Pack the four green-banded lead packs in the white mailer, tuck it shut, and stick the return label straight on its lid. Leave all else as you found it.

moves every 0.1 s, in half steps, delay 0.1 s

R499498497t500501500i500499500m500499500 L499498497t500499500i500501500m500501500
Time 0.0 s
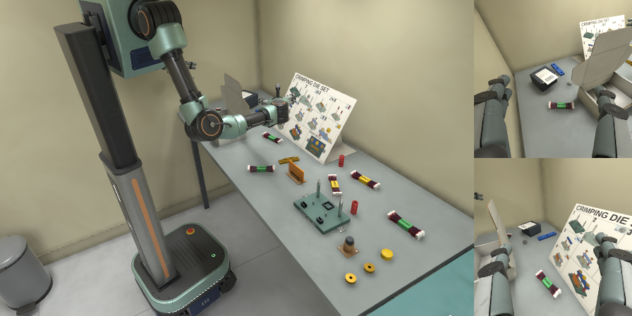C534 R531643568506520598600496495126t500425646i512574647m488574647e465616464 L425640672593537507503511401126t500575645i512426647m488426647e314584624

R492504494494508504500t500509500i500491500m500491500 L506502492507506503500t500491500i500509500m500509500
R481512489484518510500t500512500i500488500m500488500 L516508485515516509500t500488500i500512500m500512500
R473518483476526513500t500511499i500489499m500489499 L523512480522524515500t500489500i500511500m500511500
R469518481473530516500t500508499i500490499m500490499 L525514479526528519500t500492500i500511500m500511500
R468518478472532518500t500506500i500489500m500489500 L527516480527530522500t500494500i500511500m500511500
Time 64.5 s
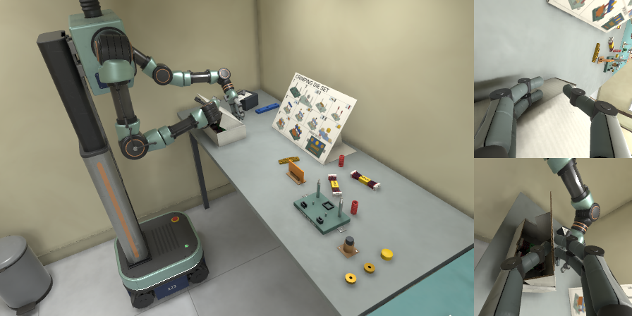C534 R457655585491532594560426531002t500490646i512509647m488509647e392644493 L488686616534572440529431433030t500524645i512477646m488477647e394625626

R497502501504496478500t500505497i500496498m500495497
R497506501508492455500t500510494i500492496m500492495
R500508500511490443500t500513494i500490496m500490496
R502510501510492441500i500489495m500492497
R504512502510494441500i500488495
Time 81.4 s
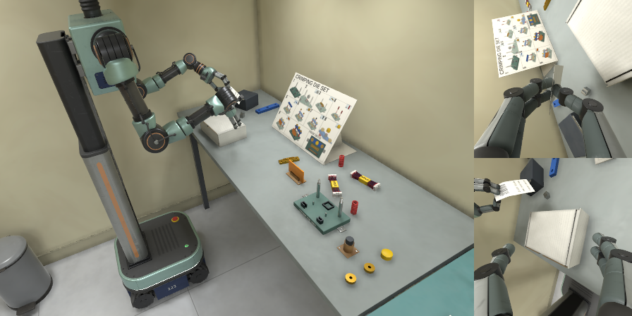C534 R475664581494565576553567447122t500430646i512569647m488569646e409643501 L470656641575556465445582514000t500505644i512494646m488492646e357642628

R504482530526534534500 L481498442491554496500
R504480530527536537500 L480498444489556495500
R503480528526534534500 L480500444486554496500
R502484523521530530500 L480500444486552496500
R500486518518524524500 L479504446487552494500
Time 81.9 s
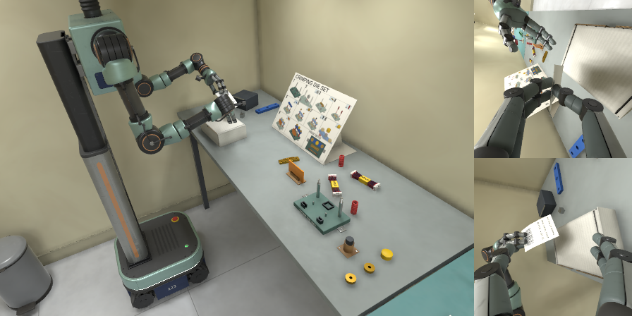C534 R477659589504544590511589456122t500430646i512569647m488569646e404644501 L465655625550549428460586531000t500505644i512494646m488492646e366639632

R500490509509514513500 L483516457491542496500
L488528470495526497500
L493522486496512498500
R498498499501500498500
hold
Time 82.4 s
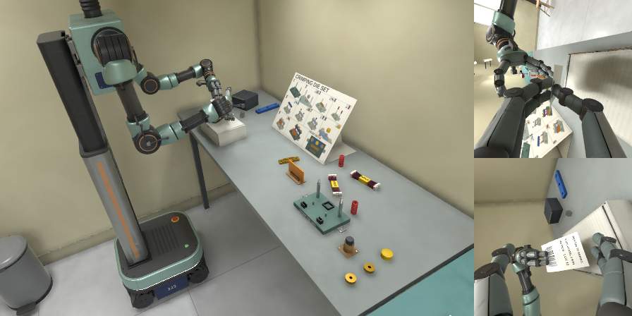C534 R478657592509538592496593462122t500430646i512569647m488569646e401645503 L461660615526541413473590534000t500505644i512494646m488492646e374637631

L498498499502500501500
Lt500492496m500512494
L498498499
R496500503500498500500 L498502499
R487504514500490500500 L499522502499500502500
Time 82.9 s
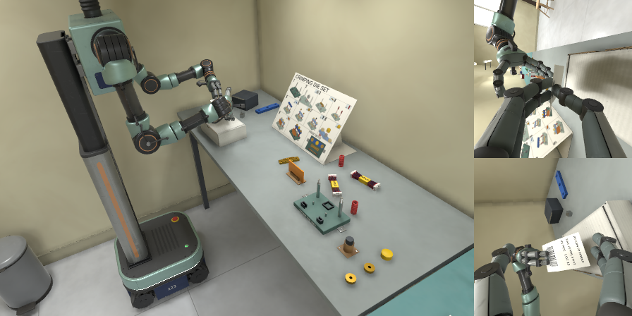C534 R478657592510537592496593463122t500430646i512569647m488569646e401645502 L461660615526542413473590535000t500506644i512494646m488493645e375636631

R478510527500482500500 L499544502498498504500
R473518538500474500500 L497554505
R470522546500468500500 L494552508502500501500
R468528545500468500500 L491544514505500503500
R470530541500470500500 L488538516509500504500
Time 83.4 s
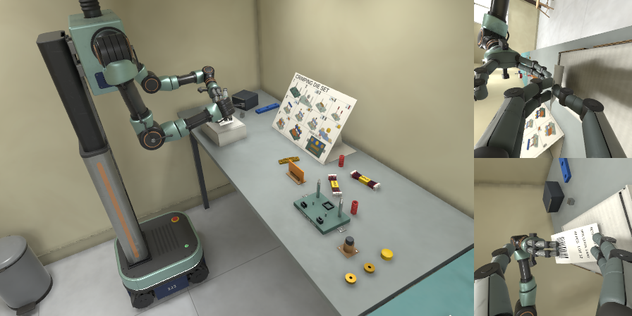C534 R472661599493537593503593463122t500430646i512569647m488569646e405644511 L461670616525542413472590534000t500506644i512494646m488493645e375636632

R478536529500478500500 L488534516511500505500
R485536517500488500500 L490530513511500505500
R490534507500494500500 L493518506
R495528502
R498518499m500501500 L498498499
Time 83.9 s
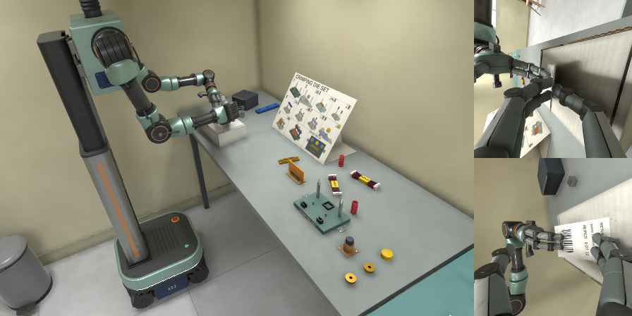C534 R467670607477537590509593464121t500430646i512567647m488568647e409643519 L459679620524549416468586541000t500506644i512494646m488493645e375636633

R498512499i500506498
Ri500509497m500507498
Ri500511497m500509498
Ri500513496m500511497 Lt500493498i500509496m500508496
Ri500514496m500512497 L497498501t500498499i500503499m500503499
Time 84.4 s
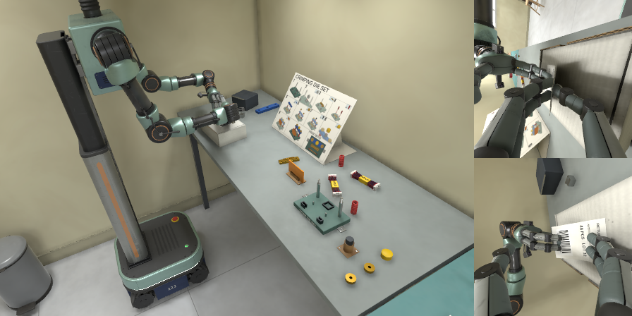C534 R467671607477537590509593464115t500430646i512561649m488562648e409643519 L459679620524549416468585541000t500506644i512495646m488493645e375635633

Ri500515495m500513496 L497498501502500501500t500501500i500499500m500499500
Ri500516495m500514496 L497500501507500503500t500502500i500498500m500498500
Ri500517494m500515495 L498498499512500503500t500503500i500496500m500497500
R497510496497500501500i500518493m500516495 L499500497515500505500t500504500i500495500m500495500
Ri500519493m500517495 L500500496517500506500t500514500i500487500m500487500
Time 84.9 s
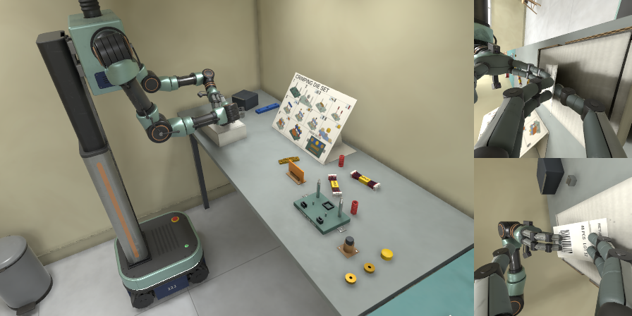C534 R467671607477537590509593465116t500430646i512563648m488564648e409643519 L459680620523553418467583545000t500509645i512492646m488491646e375636632

Ri500519493m500517494 L500500496517500506500t500519501i500486501m500487501
Ri500519493m500517494 L498500495518500504500t500518500
Ri500520492m500518493 L497502496515500505500t500513500
Ri500521492 L496502498515500505500i500497500
Rm500519492 L497502501517500506500
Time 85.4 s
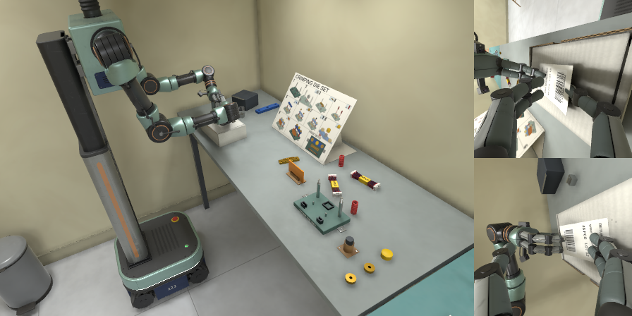C534 R467671607477537590510593465118t500430646i512565648m488565648e409643519 L459680619521565427464574556033t500528645i512478647m488477646e375637628

Ri500522491m500519492 L497502501517500506500m500499500
Rm500520492 L496502503512500503500t500504501
Ri500522491m500520492
Ri500522491 L496502505t500503502
Ri500523490m500520491 Lt500503502
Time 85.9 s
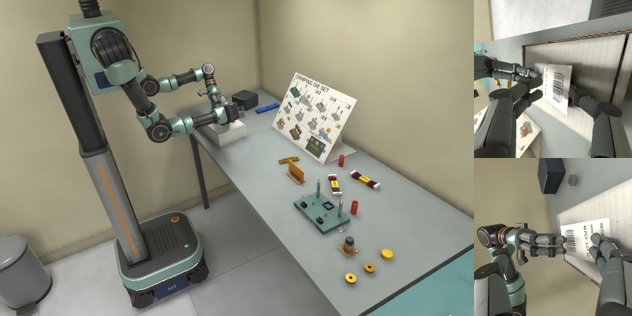C534 R467670607477536590510593465120t500430646i512566647m488567647e409643519 L459680619519573435462567564035t500528644i512476647m488476647e375637624

Rm500521491 L496502505t500503502
Ri500523490 Lt500503501
Ri500523490 L496502503t500503501
Ri500524490m500521491
L496500505
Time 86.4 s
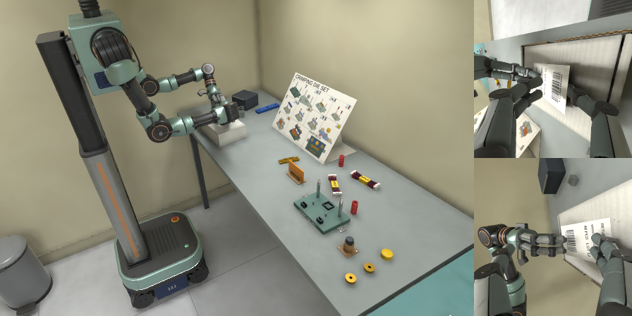C534 R467670608477536590510593465120t500430646i512567647m488568647e409643519 L458681620519574435462567564033t500526646i512476647m488476647e375637625

hold
Ri500524489 L498502504t500503501
L498502504
Ri500524489 L497500507t500503501
L497500507
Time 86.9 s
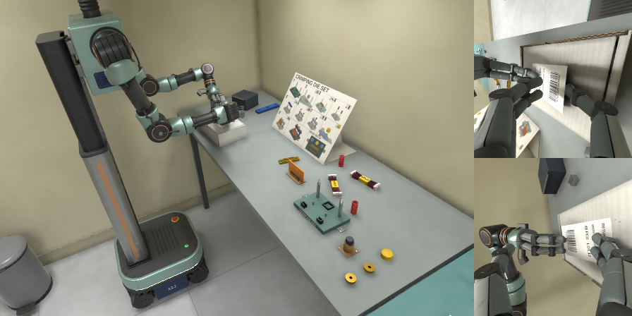C534 R467670608477536590510593465121t500430646i512568647m488569647e409643519 L458681621519574435462567564032t500525646i512476647m488476647e375637625

Rm500521491 L497502505
hold
Ri500525489
Lt500503500
L500500500
L497500505
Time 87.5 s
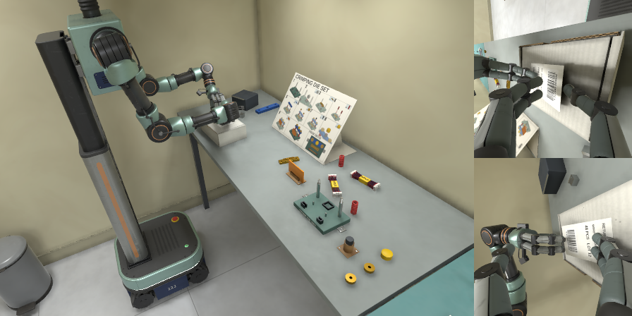C534 R467670608477536590510593465122t500430646i512569647m488569646e410643520 L457681622519574435462566564032t500525646i512476647m488476647e374637626

Ri500524488m500520491 L495500511
L491498520
R500520491496496500500 L485492528
R495510496484472497500i500525488 L478480538498492504500
R490502502473450492500 L473470543495482506500t500499500
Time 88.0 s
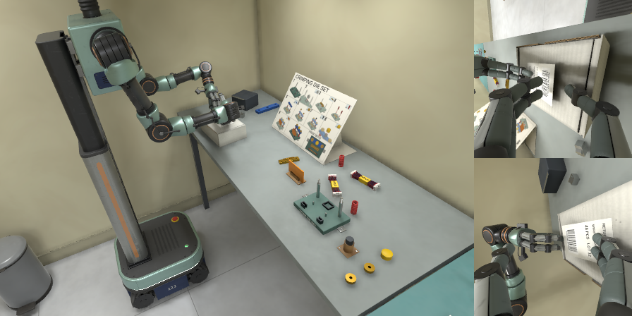C534 R467670608475537589511593465122t500430646i512569647m488569646e410642520 L454680627519574435461566564034t500527646i512476647m488476647e373638629

R482502514477448492500 L476468537492468512500t500498500
R478510523488464497500i500519490m500514493 L478470523489456515500
R478526518496478500500i500515492m500510495 L481470513488448516500
R482544514501488503500i500510495m500505498 L483472512488448516500t500499500
R487546509i500507497m500502500 L486474516487448518500
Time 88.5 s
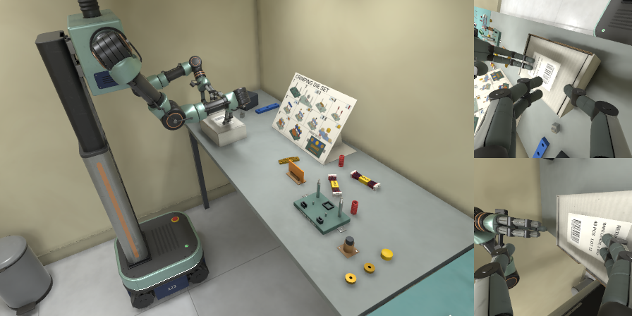C534 R463669611451551571530586459126t500430646i512580642m488580642e422636531 L449672634533572438435564540033t500526646i512476647m488476647e361640635

R488540512i500507498m500501500 L489478519485448517500
R485522517507496510500i500508497m500503499 L490478522485448517500
R480506524508492511500i500508497m500503499 L490476522486448516500
R471502533508482511500i500509497m500503499 L487474518488446516500
R467506538509474509500i500507498m500501500 L482474514488448516500
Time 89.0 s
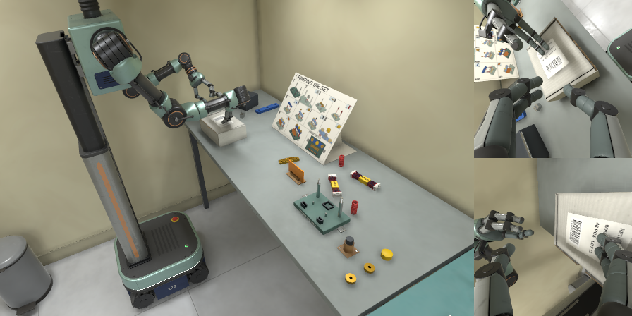C534 R462670613448552568532585458126t500430646i512575644m488575645e423635534 L445665638549571450417555497032t500525646i512476647m488476647e347642637

R472520527508478506500i500505499m500499501 L485476508489456515500
R483536512505488504500i500505499m500496502 L489480506490466511500
R488536501i500506498 L496488505495480506500
R488526501501498507500m500502499
R486508507m500506498 L501502503
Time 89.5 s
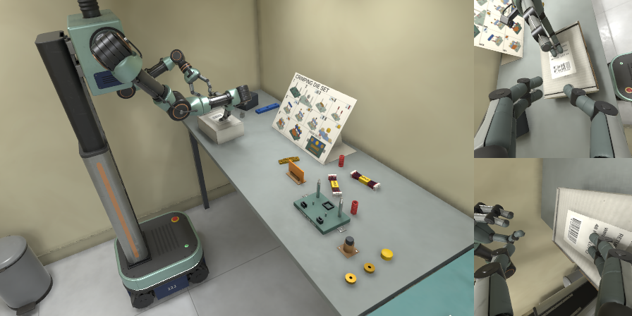C534 R459671617440551562537586465117t500430646i512564648m488564648e427630540 L443660640555573461417545468032t500525646i512476647m488476647e340641637

R481492513500494509500i500516495m500508497
R472492527501482507500i500515495m500507497
R468500536502474505500i500512496m500503499
R476518528503478504500i500509496m500499500
R485532513503488504500m500498501
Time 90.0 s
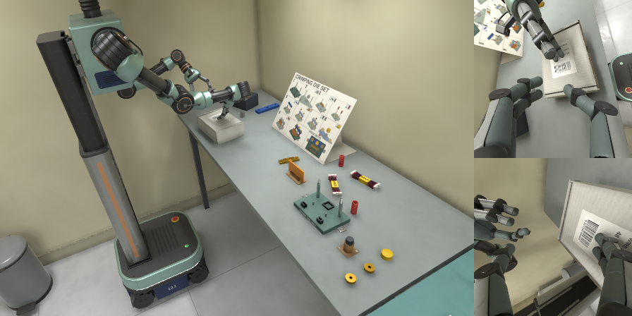C534 R454670623432550554539587470125t500430646i512572646m488572646e430626545 L443661641555573460417545468032t500525646i512476647m488476647e340642637

R490532502i500509496m500498501
R489526499500498504500
Ri500517495m500506499
Ri500519494m500509498
Ri500521494m500511497
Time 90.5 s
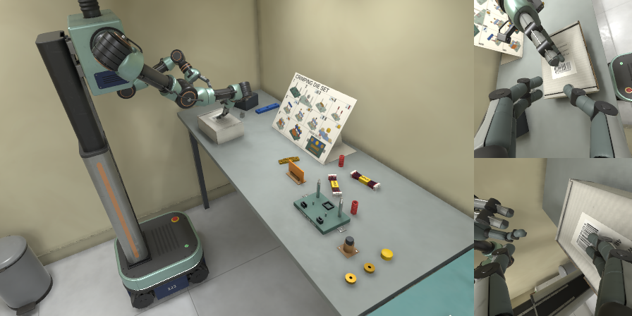C534 R455672624430550551541586471115t500430646i512562648m488562649e434621548 L443660640555573460417545468032t500525646i512476647m488476647e340641637

Ri500522493m500512497
Ri500523492m500513496 L500500504
R488520501i500524492m500514496 L500502504
Ri500525491m500515495
Ri500526491m500516495
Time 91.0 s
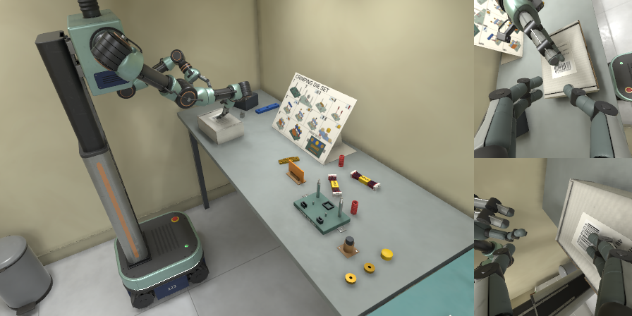C534 R454672624430550551541586471116t500430646i512563648m488563648e434621548 L443661641555573460417545468032t500525646i512476647m488476647e340641638

Ri500526490m500517494
Ri500527489m500517494
R489508499i500528488m500518493
R489480499i500528488m500518493
R498462481499500502500i500527488m500517493
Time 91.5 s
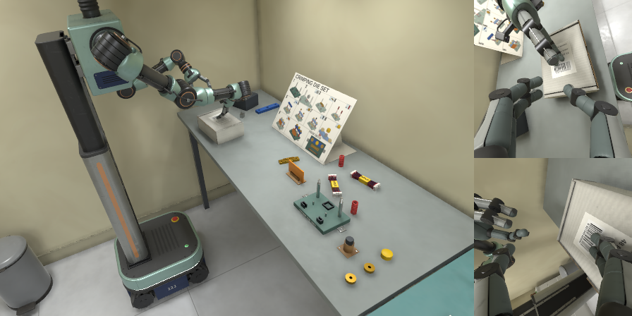C534 R453670624430550551541587471122t500430646i512569647m488570646e434622548 L443661641555573460417545468032t500525646i512476647m488476647e340641637

R514460447497504492500m500507497
R523468418494506484500i500504497m500493503
R525482404493506481500i500484508m500488505
R529492401492506479500i500479509m500489504
R531500400491506476500i500483507
